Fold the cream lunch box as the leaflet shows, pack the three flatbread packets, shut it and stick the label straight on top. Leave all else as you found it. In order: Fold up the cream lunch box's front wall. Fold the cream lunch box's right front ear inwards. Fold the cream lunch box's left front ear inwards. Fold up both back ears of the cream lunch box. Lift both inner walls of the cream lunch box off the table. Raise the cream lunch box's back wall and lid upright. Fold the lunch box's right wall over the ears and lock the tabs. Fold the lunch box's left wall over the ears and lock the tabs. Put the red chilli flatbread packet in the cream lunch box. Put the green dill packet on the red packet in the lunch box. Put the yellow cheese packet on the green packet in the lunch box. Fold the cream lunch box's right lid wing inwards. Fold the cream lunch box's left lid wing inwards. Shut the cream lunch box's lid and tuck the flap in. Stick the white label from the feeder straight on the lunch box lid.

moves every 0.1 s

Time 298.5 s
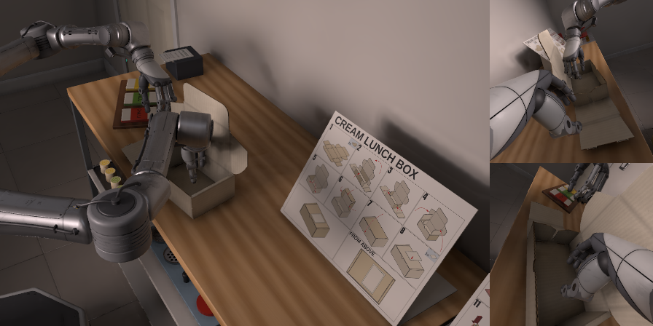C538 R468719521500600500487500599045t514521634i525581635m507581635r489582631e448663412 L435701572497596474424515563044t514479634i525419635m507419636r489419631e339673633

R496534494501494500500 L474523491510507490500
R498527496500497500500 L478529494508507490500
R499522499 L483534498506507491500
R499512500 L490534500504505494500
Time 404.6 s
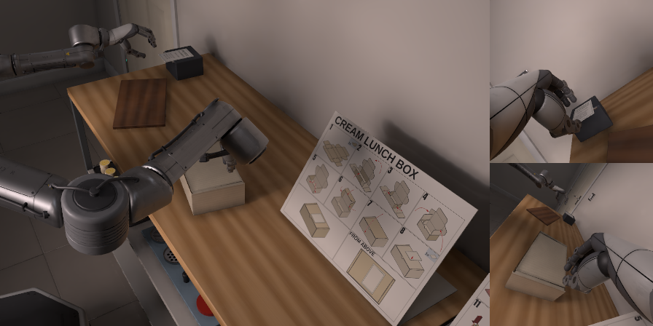C538 R494694501497597526486474596009t516538634i525563635m506564635r489565631e444644401 L415702680559574531434567465037t514476634i525423635m506422635r488422631e292689614

Le515522484
Le518524482
Le523525480
L500498499e528526477
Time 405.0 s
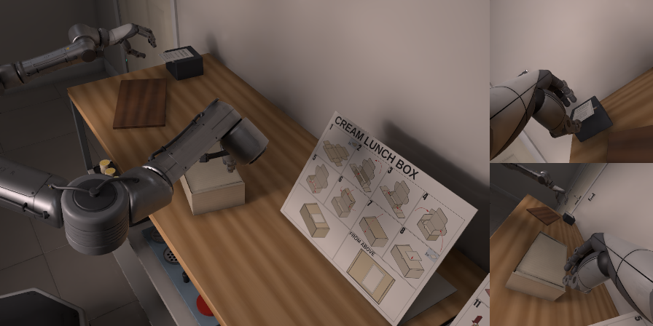C538 R494694501497597526486474596009t516538634i525563635m506564635r489565631e444644401 L415702680559574531434567465037t514476634i525423635m506422635r488422631e299698606

Le533526474
Le533522476
hold
hold
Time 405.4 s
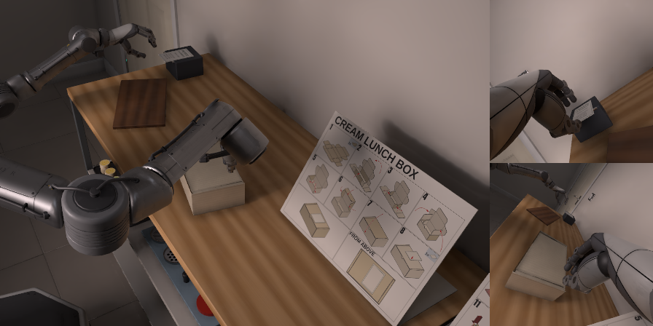C538 R495695501497597526486474596009t516538634i525563635m506564635r489565631e444644401 L415702680559574531434567465037t514476634i525423635m506422635r488422631e309706598

hold
hold
L503508502504500493500m500501500r500501500
L507518506507500487500t501497500i500503500m500504500r500504500
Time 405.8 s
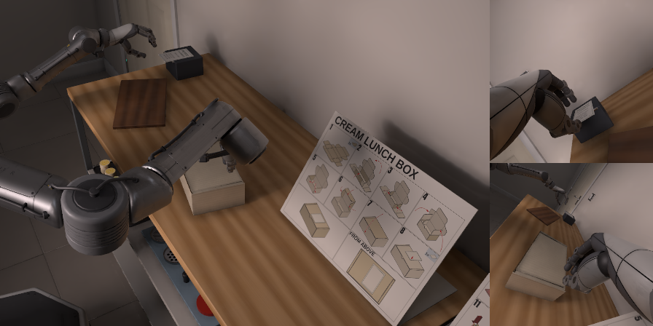C538 R494694501497597526486474596009t516538634i525563635m506564635r489565631e444644401 L416703681561572533436570467037t514476634i525423635m506422635r488422631e309707597

L508524507508500485500t501496500i500504500m500505500r500505500
L508523508508500485500i500504500m500505500r500505500
L509520509507500486500t500497500i500504500
L509516510505499489500t500501500i499500500m501500500
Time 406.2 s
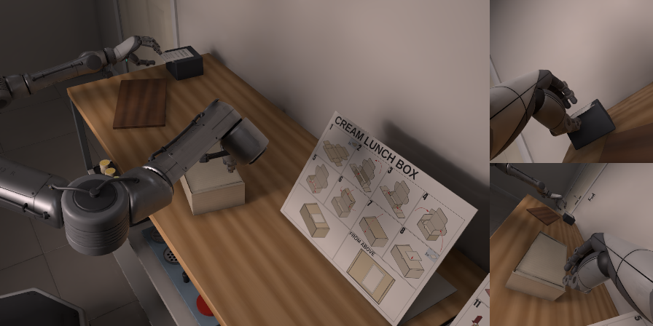C538 R494694501497597526486474596009t516538634i525563635m506564635r489565631e444644401 L421711684575553539453585476028t515472634i525427635m506428635r489428631e302700605

L503509507t500496500i499502500m500501500e500470529
L501502501501500499500t500501500i500501500e502486512
L499498499i501500500e502496503
L499498498t500496499i500503499m500502499e503500501
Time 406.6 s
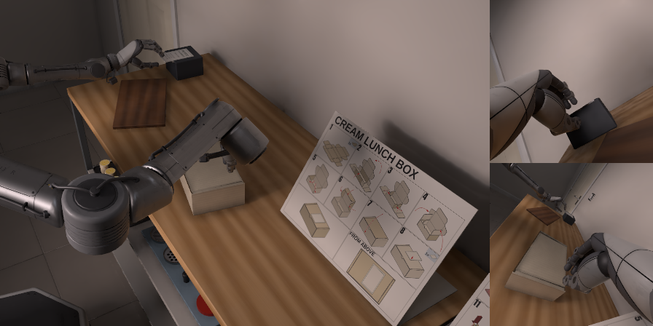C538 R494694501497597526486474596009t516538634i525563635m506564635r489565631e444644401 L422714687577549541457587477027t515471634i525428635m506429635r489428631e302692612

Lt500500501i500501500m501500500e503500501
Lt500499500i499500500m501500500
L502499500t500502501i500499501m500500501r500502500
L507499502501500499500t500497500i500502500m499502500
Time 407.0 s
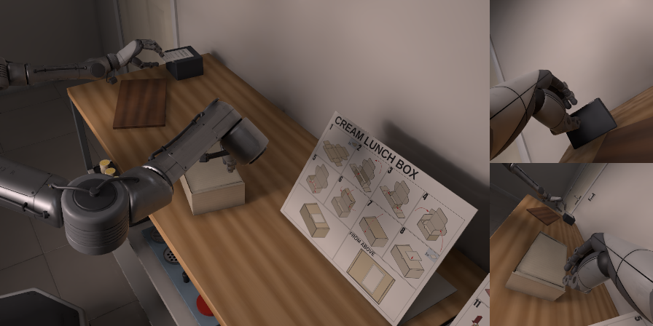C538 R494694501497597526486474596009t516538634i525563635m506564635r489565631e444644401 L422714687577549541457587477025t515470634i524429635m507429635r489429631e302692612

L510499504t500496500i500501500m499501500r500502500
L511498505501500499500t500499500i500501500m500502500
L508498504t500499500m500501500
Lt500495499i500503500m500502500
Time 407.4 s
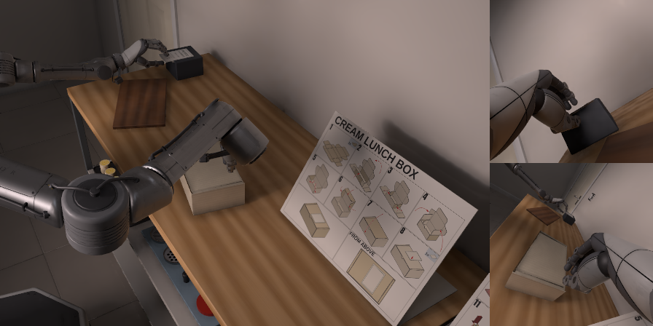C538 R494695501497597526486474596009t516538634i525563635m506564635r489565631e444644401 L427714689578547542458588478021t515468634i525430635m506431635r489431631e307690615

Lt500499500i500501500m500501500
L499498499500500499500i500501500m500499500
Lt500499501i500502500m500503500r500504500
Lt501497500i500505500m500505500r500505500
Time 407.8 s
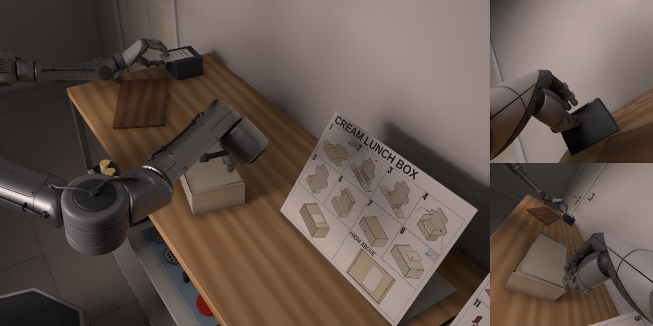C538 R494694501497597526486474596009t516538634i525563635m506564635r489565631e444644401 L427714689578547542459588478018t516466634i525432635m506432635r489431631e308689615

Lt501495500r500505500
Lt501495500i500505500m500505500r500505500
L499498498i500505500m500505500r500505500
Lt501496500i500505500m500505500r500505500
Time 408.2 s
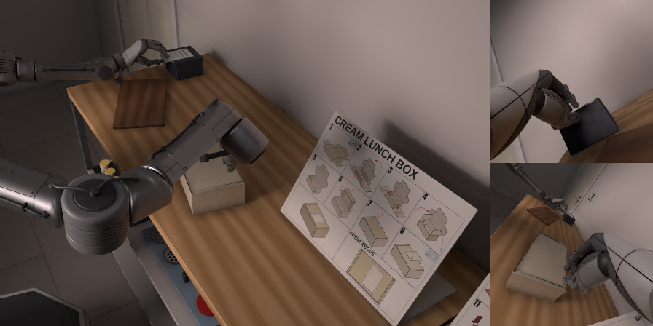C538 R494694501497597526486474596009t516538634i525563635m506564635r489565631e444644401 L427714689578547542459588478006t517461634i525438636m506439635r489438632e308690615

Lt501496500i500505500m500505500r500506500
Lt501496500i500505500m500505500r500505500
Lt501495500i500501500m500500499
Lt500496499i500502499m500502499r500503500
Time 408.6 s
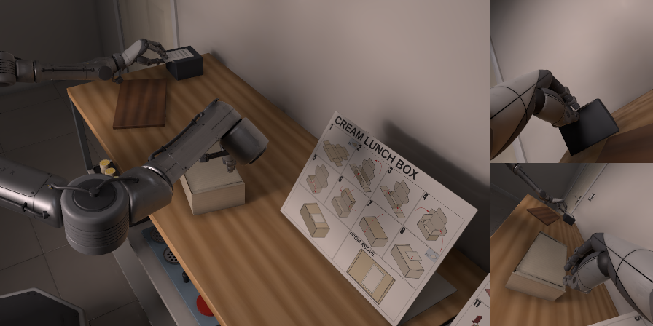C538 R494694501497597526486474596009t516538634i525563635m506564635r489565631e444644401 L427714689578547542459588478002t517460635i525442636m506442636r489444632e308690615

Lt501492497i499504498m500503498r500504500
Lt501489495i499507497m500505498r500503499
Lt501487495i498507497r500504498
Lt501487496i499506498
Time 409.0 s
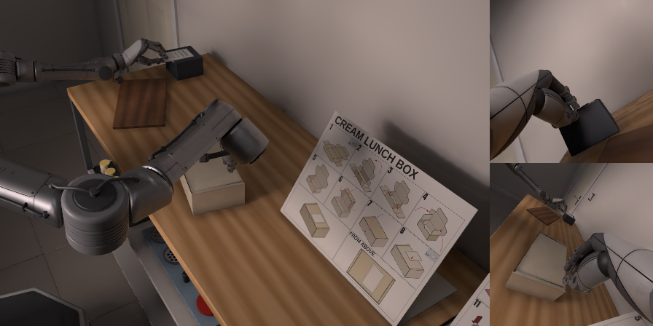C538 R494694501497597526486474596009t516538634i525563635m506564635r489565631e444644401 L427714689578546542459589478000t517458634i525443635m507442635r488445632e308690615

Lt501488496
Lt501489496r500503499
Lt501489496
L499497498t501489497
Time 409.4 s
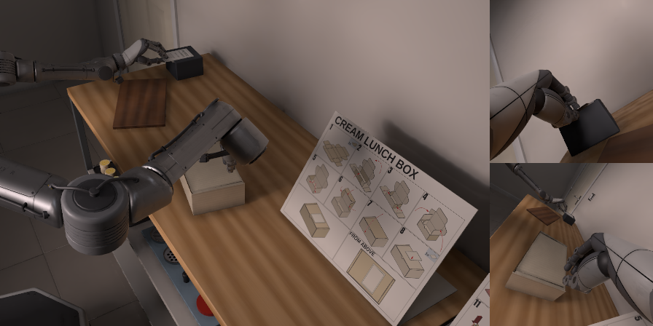C538 R494694501497597526486474596009t516538634i525563635m506564635r489565631e444644401 L427714689578546542459589478000t517458634i525443635m507443635r488445632e308689615

L497492498t501489497
L495486497t501489497
L492481495t500490497r501504498
L491478494t500491497i498506498
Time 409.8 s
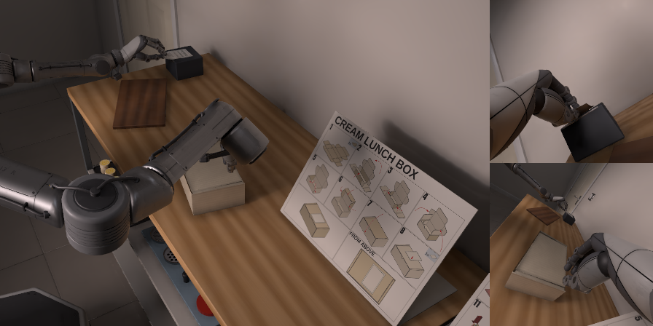C538 R495695501497597526486474596009t516538634i525563635m506564635r489565631e444644401 L425709689578547542459588478000t518456634i525443635m507443635r488447631e305691614

L492477494t500491497r500501500
L493475495t500492497
L493470494t500492497
L492467494t500492497r500501500
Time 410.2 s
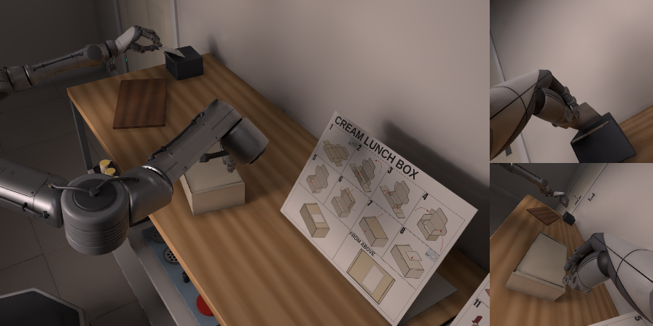C538 R494694501497597526486474596009t516538634i525563635m506564635r489565631e444644401 L422699687578547541459588478000t517456634i524443636m507443635r489448631e305699606

L491466495t500491497
L493473496t500491497
L496486498t499491497
Lt499491497r500501500
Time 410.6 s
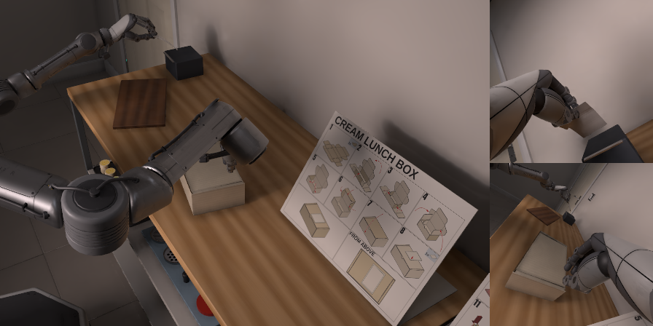C538 R494694501497597526486474596009t516538634i525563635m506564635r489565631e444644401 L420689685578547542458588478000t517456634i524443636m507443635r489449631e309705600

Lt499491497
L500499499t499491497
Lt499491497e498497504
Lt499491497e492492510
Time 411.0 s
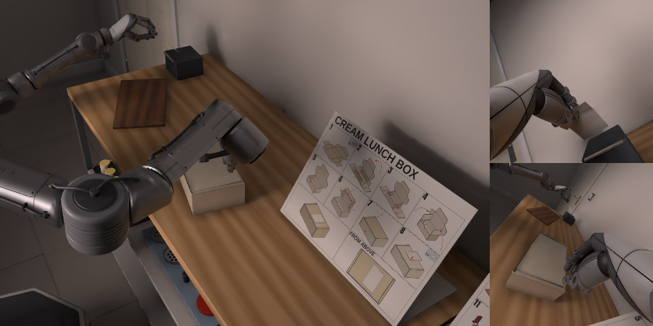C538 R494695501497597526486474596009t516538634i525563635m506564635r489565631e444644401 L420689686578547542459588478000t517456634i524443636m507443635r489450631e308704600

Lt499491497e489489512
Lt499491497e492490511
Lt499492497
Lt499492497e499496505
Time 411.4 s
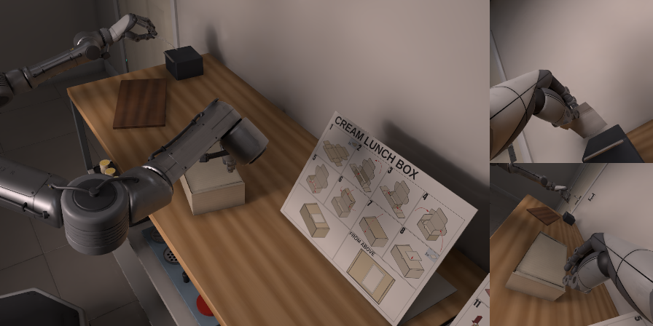C538 R494694501497597526486474596009t516538634i525563635m506564635r489565631e444644401 L420689686578547542459588478000t517456634i524443636m507443635r489450631e304701604

Lt498492497
Lt498491497
L499498499t498491497
Lt498491497
Lt498491497e507500500
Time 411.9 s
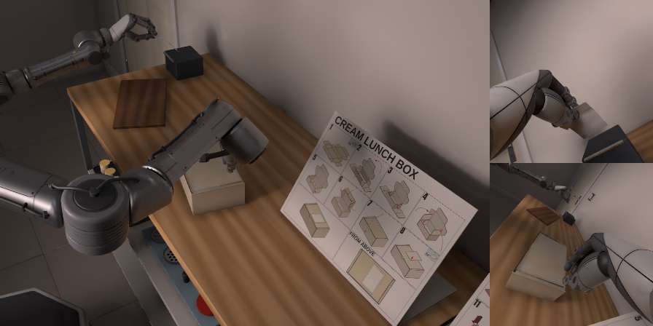C538 R494694501497597526486474596009t516538634i525563635m506564635r489565631e444644401 L420689686578547542459588478000t517456634i524444635m507443635r489450631e304700605

Lt498491497e510502499
Lt498491497e512503498
Lt498491497e516505496
L504498485t498491497e516512489
L511498464501501500500t498492497e514518480
L516497448501502501500t497492497e509517479
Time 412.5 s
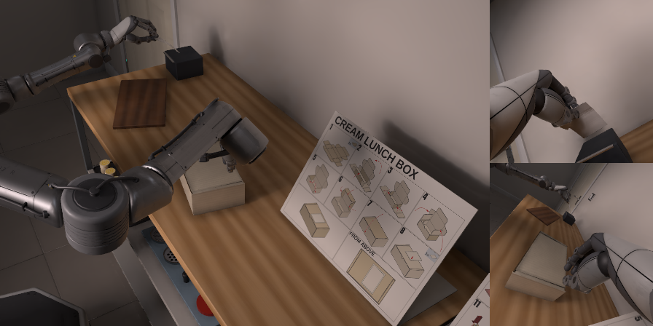C538 R494694501497597526486474596009t516538634i525563635m506564635r489565631e444644401 L422689677578547542458588478000t517456634i524444635m507443635r489450631e306705600

L518498442501503501500t497491497e505515481
L519498442501503500500t497491497e506515480
L518499444t497491497e506514480
L518499444501502499500t497491497e507513479
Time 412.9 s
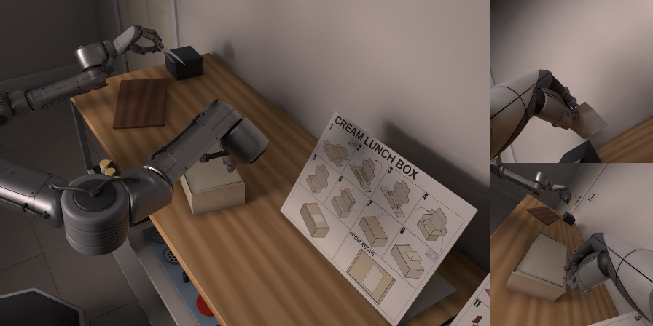C538 R494694501497597526486474596009t516538634i525563635m506564635r489565631e444644401 L430688654578547541457588480000t517456634i524444635m507443635r489450631e307711591

L517499445501503500500t497492497e508513478
L517498445501503500500t497492497e510513477
L517498445501503500500t497492497m500502500
L517498445t497491497i500505498
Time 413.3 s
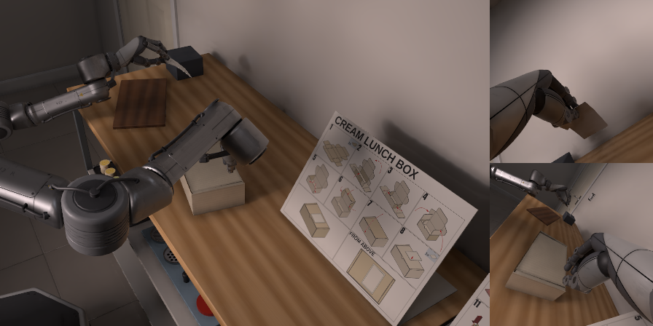C538 R494695501497597526486474596009t516538634i525563635m506564635r489565631e444644401 L438688631579547539456588483000t517456634i524444635m507443636r489450631e310716582

L517498446501502500500t497491497
L517498446501502500500t497491497i499506498m499503499
L517498446501503500500t497491497i499505498
L517497446t497491497e516506475
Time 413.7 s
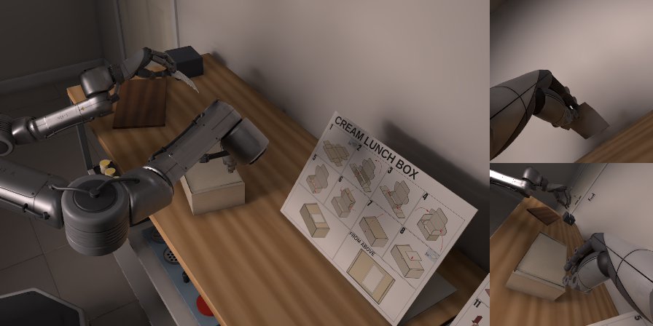C538 R495695501497597526486474596009t516538634i525563635m506564635r489565631e444644401 L446687608580546537456588485000t517456634i525444635m506443636r489450631e316721569

L517497447500502500500t497490497e515504479
L516498447501502501500t496490497e515503484
L516498447501502501500t496491497e514501493
L517498447501502500500t496491497i499506498e514498503
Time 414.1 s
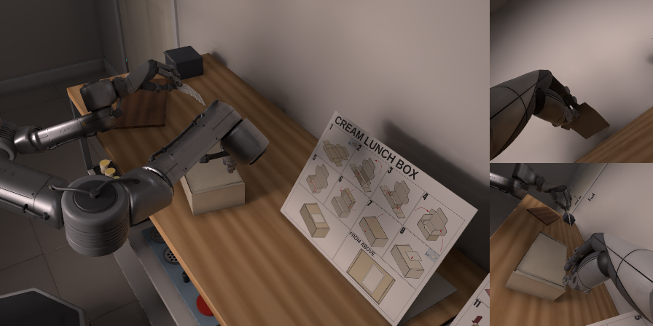C538 R495695501497597526486474596009t516538634i525563635m506564635r489565631e444644401 L453687585580547537455588487000t517456634i525444635m506443636r489450631e322722562

L517498447500503500500t496491496e517495510
L517499447500503500500t496491496m500504498e520495507
L517499447t496490497e524493507
L517499447501502500500t496490497e528492506
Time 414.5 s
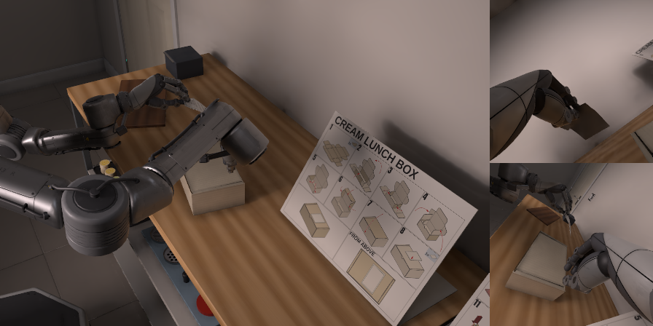C538 R495694501497597526486474596009t516538634i525563635m506564635r489565631e444644401 L461686563581546535455588489000t517457634i526444635m506444636r489450631e330720564

L517500448t496490497m500503499e531491504
L517501447t496490497e535489504
L517501447500501499500t496490497e540485505
L518501448t496490496e544482504
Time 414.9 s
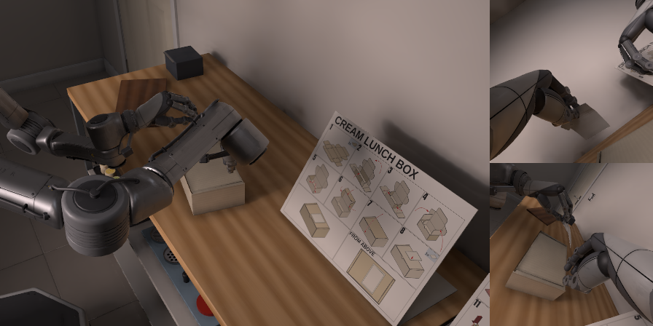C538 R495695501497597526486474596009t516538634i525563635m506564635r489565631e444644401 L469687540582545535456589490000t517456634i526444635m506443636r489450631e344716565

L518502448500501499500t496490496m500504498e541484491
L515504452501501499500t496490496e530491479
L510508458501501499500t496490497e519496474
L502515471500501498500t496490497e508500483
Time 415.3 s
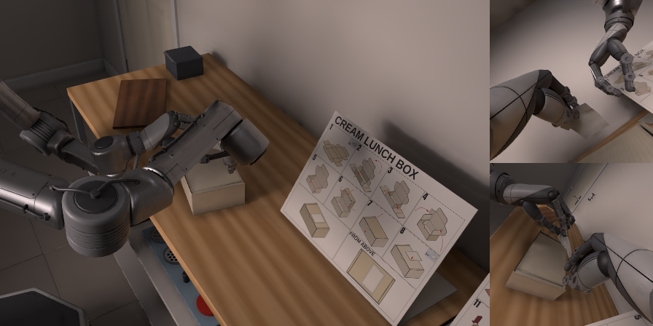C538 R495695501497597526486474595009t516538634i525563635m506564635r489565631e444644401 L475690521583543535458590491000t517456634i526444635m506444636r489450631e357712558

L494522485500501497500t496490497
L490526496501501497500t496490496
L491524499501501497500t496490496
L492522499501501497500t496490496
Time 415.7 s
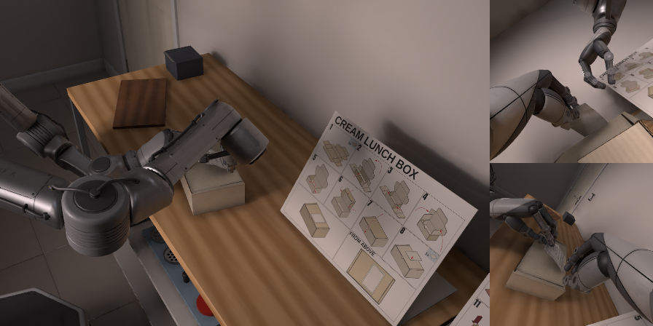C538 R495694501497597526486474596009t516538634i525563635m506564635r489565631e444644401 L472700518586538535462592493000t517456634i526444635m506444636r489450631e355713557

L492520497501500497500t496490496
L491518497501500498500t496490497
L491516498501500498500t496490497
L493512499t496490497
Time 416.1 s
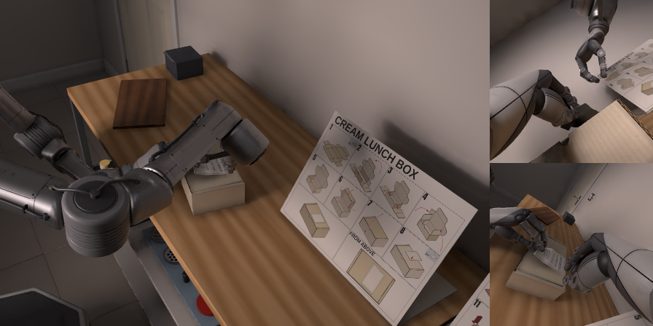C538 R495695501497597526486474595009t516538634i525563635m506564635r489565631e444644401 L469708517587534535465594495000t517456634i526444635m506444636r489450631e353714558

L496505500500500499500t496490496
Lt496490496
Lt496490496
Lt496490497
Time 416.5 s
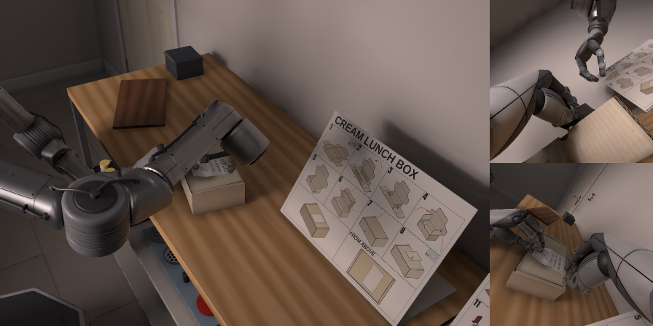C538 R495695501497597526486474595009t516538634i525563635m506564635r489565631e444644401 L469709517587534535466594495000t517456634i526444635m506444636r489450631e352715558

Lt496490497
Lt496490497r500501499
L498500502t496490496
Lt496490496
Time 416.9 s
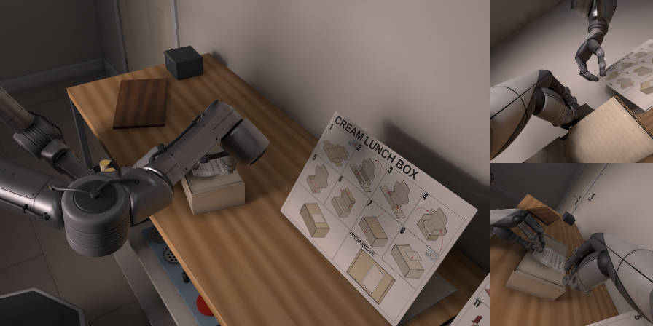C538 R495695501497597526486474595009t516538634i525563635m506564635r489565631e444644401 L469709517587534535466594494000t517456634i526444636m506444636r489450630e352715558

Lt496490496
Lt496490497
Lt496490497
L498499501t496490497
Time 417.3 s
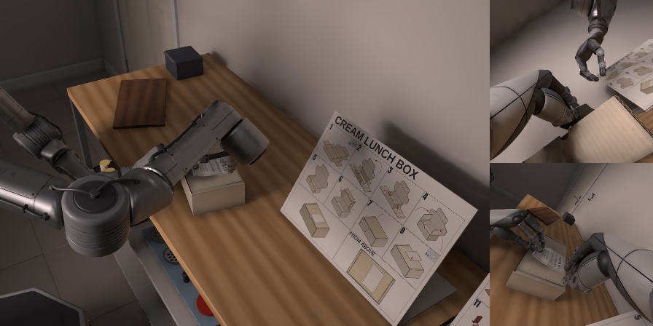C538 R495695501497597526486474595009t516538634i525563635m506564635r489565631e444644401 L469709517587534535466594495000t517456634i526444636m506444636r489450630e352715558

L496499500t496490496
L495499499t496490496
Lt496490496
Lt496490497
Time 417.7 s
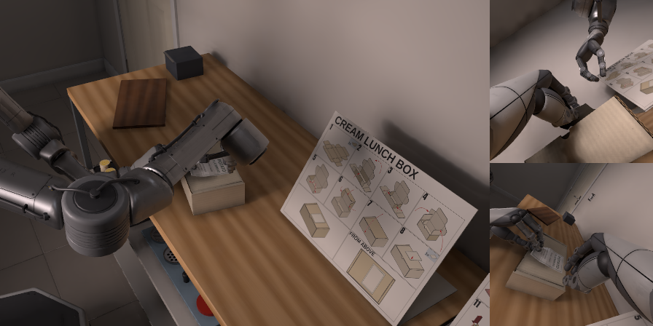C538 R495695501497597526486474595009t516538634i525563635m506564635r489565631e444644401 L468709517587534535466594494000t517456634i526444635m506444636r489450630e351715558

Lt496490497
Lt496490497
R498500503499500500500 L498499501t496490496
R492507518494500499500 Lt496490496
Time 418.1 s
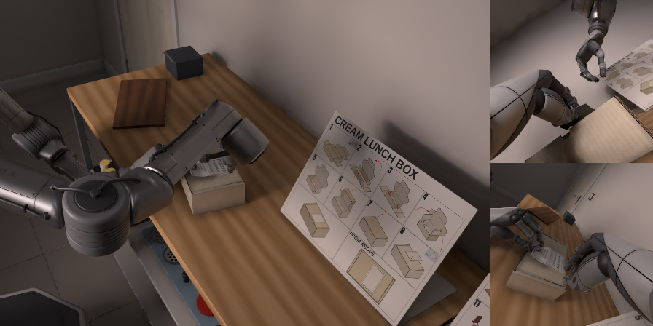C538 R494695502497597525486475596009t516538634i525563635m506564635r489565631e444644401 L467709517587534535466594495000t517456634i526444635m506444636r489450630e351715558

R486515534489500499500 Lt496490496
R484519543486499498500 Lt496490497
R484520542486500497500e510494545 Lt496490497
R486518534489500497500 Lt496490497
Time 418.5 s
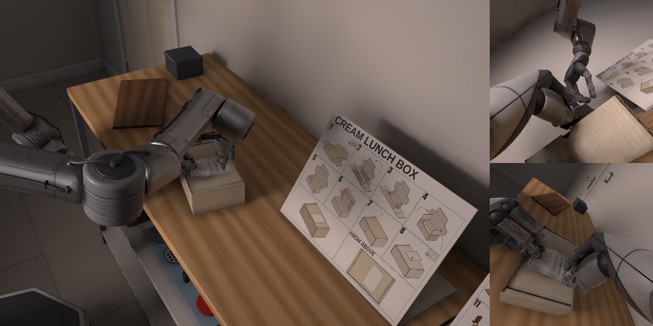C538 R488704518499600506485494599009t516538634i525563635m506564635r489564631e448642416 L467709517587534535466594494000t517456634i526444636m506444636r489450630e351715558

R489516524492500498500 Lt496490496
R494514513 Lt496490496
R497514505 Lt496490496
R499513501500500499500 Lt496490497m500503499
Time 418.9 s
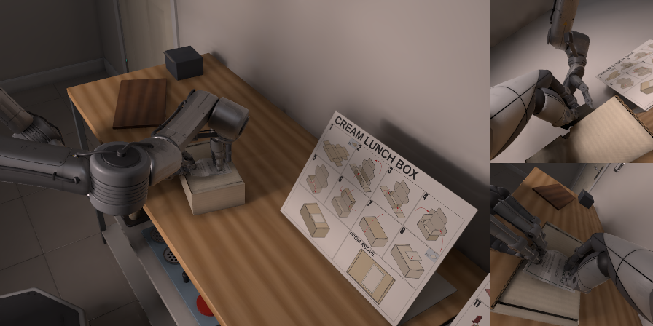C538 R487710522500600500485499599009t516538634i525563635m506564635r489564631e448644424 L467709517587534535466594494000t517456634i526444635m506444636r489450630e351715558

R498512500 Lt496490497
R498507500 Lt496490497
Ri500501500 Lt496490496i498506497
Lt496490496
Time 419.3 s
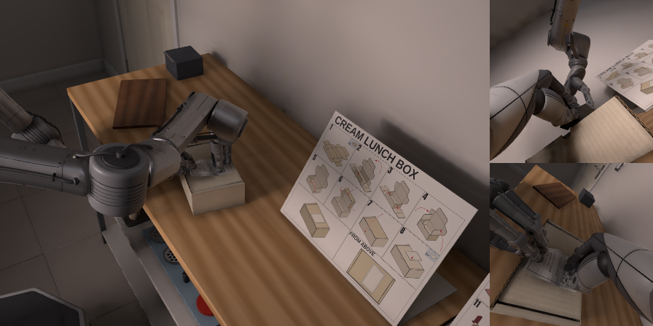C538 R487711522501600500485500599009t516538634i525563635m506563635r489564631e448645425 L467709517587534535466594495000t517456634i525444635m507444636r489450630e351715558

Ri500501500 Lt496490496
Lt497493498i499505499m500502499r500499500
Ri501501501m500500501 Lt499498500i500502500m500501500r500499500
L500498500t500501500i501500500m500499500
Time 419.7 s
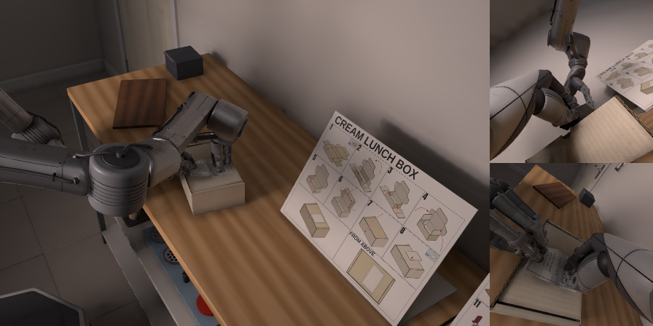C538 R487711522501600500485500599009t516538634i525563635m506563635r489564631e448645425 L467709517587534535466594494000t517457635i525444636m507444636r489449630e351715558

Ri501502501 Li500499500
Rm500501501 Lt500501500i500498500m500498500r500499500
Lt500501500
Ri500503500 Lt500503500i500497500m500497500r500497500
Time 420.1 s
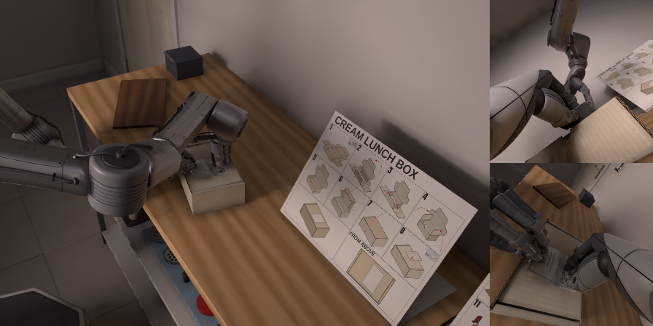C538 R487711522501600500485500599009t516538634i525562635m506563635r489564631e448645425 L467708517587534535466594494000t517459635i526442636m507442636r489448630e351715558

Lt499504500i500496500m500496500r500496500
Rm501502501 Lt499504500
Lt499504500
hold
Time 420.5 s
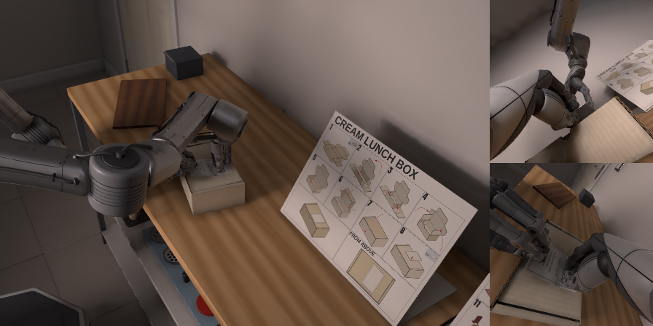C538 R487711522501600500485500599010t516538634i525565635m507563635r489564631e448645425 L467708517587534535466594494008t516463634i526438636m507439636r489445630e351715558

Rm500502501 L499499501t499505499i500496499m500495499r500492501
Lt499505499r500490501
Rt500499501 Lt499505499i499497500r500491501
Ri500500501 Lt499504500i499497501m500498500r500494500
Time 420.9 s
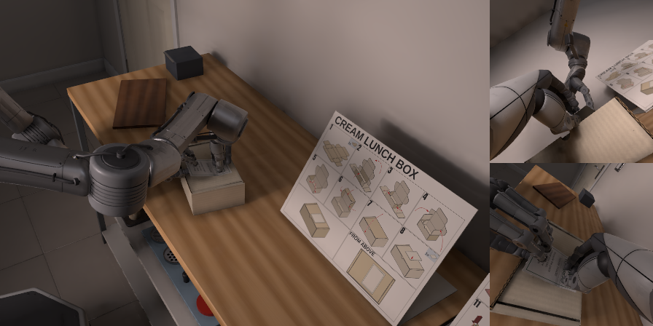C538 R487711522500600500485500599010t516538634i525565635m507563635r489564631e448645425 L468708517587534535466594494017t516467633i525434635m507434635r489435631e351715558

Ri500499501m500503502 Lt499506500i500496501m500496500r500494500
Ri500499500 L498499500t499506500i500497500m500497500
L494499499t499506500
L490499498
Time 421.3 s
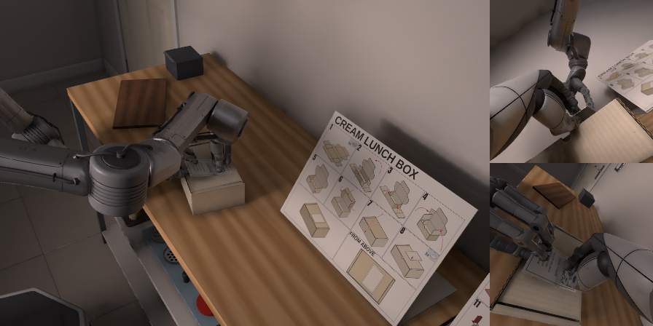C538 R486711522500600500485500599009t516538635i525564636m507563635r489564631e448645425 L467708517587534535466594494022t515469633i525431635m507431635r488430631e351715558

L487500496t499505501
L486500495
R499507499 L486500495
Rt499497500 L486499495
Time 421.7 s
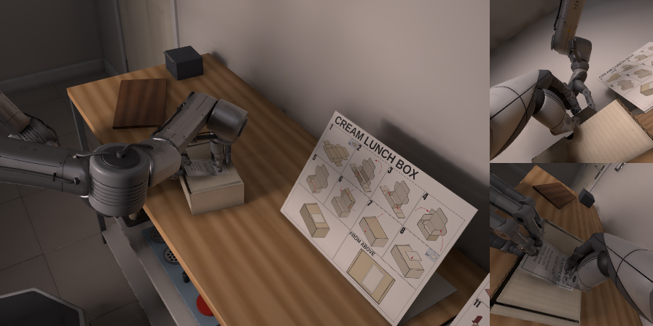C538 R486711523500600501485500599008t517540634i525564635m507563635r489564631e448645425 L463708515587534536466594494023t515470634i525431635m507431635r488430631e348716558

Rt499496500m499503501 L485489495
L483479494
Rt499496501 L488483496t500498500
Lt501495500
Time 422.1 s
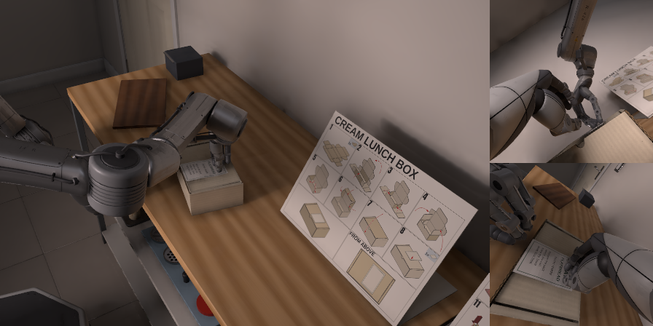C538 R486711523500600501485499599008t517539634i525563635m506563635r489564631e448645425 L458702513587534535466594494025t515472634i525431635m507431635r488430631e345718557

hold
Rt499495501m501504502
hold
Rt499495502
Rt499495502
L501500500
hold
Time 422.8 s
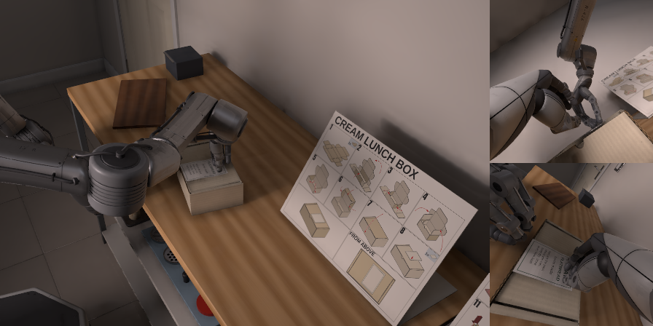C538 R486711523500600501485499599008t517539634i525564635m506563635r489564631e448645425 L458702513587534535466594494021t515468634i525431635m507431635r488430631e345718557

Rt499493501
hold
Ri499500500
R501507499t499493502
R504507499
R506507500t499493502
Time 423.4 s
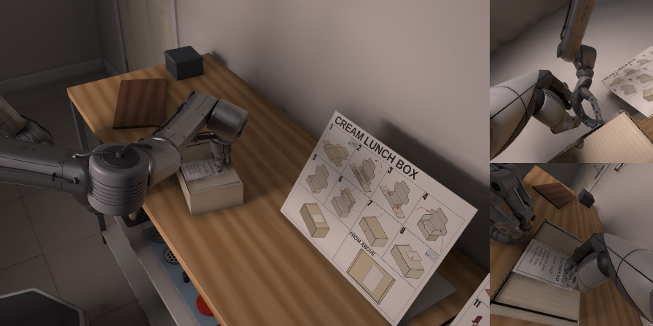C538 R487711523500600501485499599009t517539634i524563635m507563635r489564631e448645426 L458702513587534535466594494021t515468634i525431635m507431635r488430631e345718557

R508507500
R507507500i501500500
Rt499493501m500503502
L500500500
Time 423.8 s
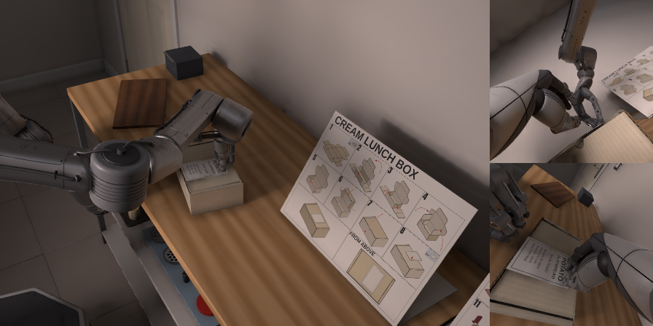C538 R489711523500600500485500599010t516538634i525563635m507564636r489564631e448645428 L458702513587534535466594494021t515468634i525431635m507431635r488430631e345718557

Rt499493502
Rt499493502
Rm500503502 L498504503
L496512509
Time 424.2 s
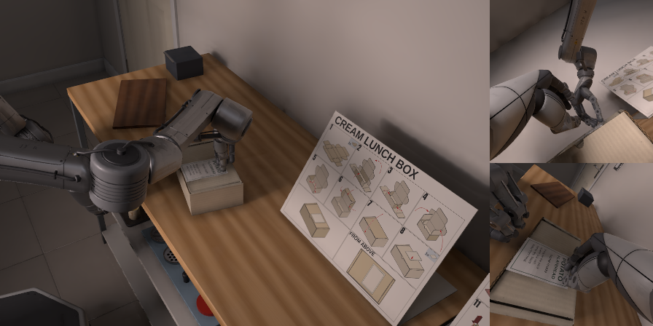C538 R489711523500600500485500599010t516538635i525563635m507564636r489564631e448645428 L458703513587534535466594494021t515468634i525431635m507431635r488430631e345718557

L496517512
L498516512e497498512
L500514510
Rm500502501 L502512509
